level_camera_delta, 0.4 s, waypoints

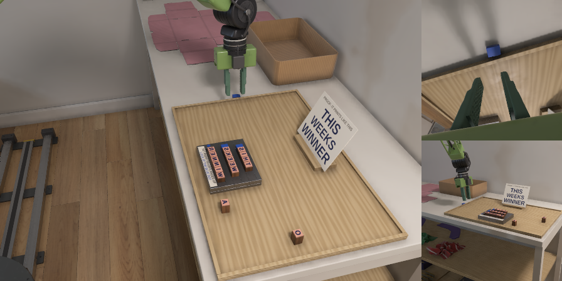R 69 607 918, 3 98 -17, 98 0 19, 33. Camera 651, 0 65 76, 100 1 0

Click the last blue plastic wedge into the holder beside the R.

R507517542519501504500
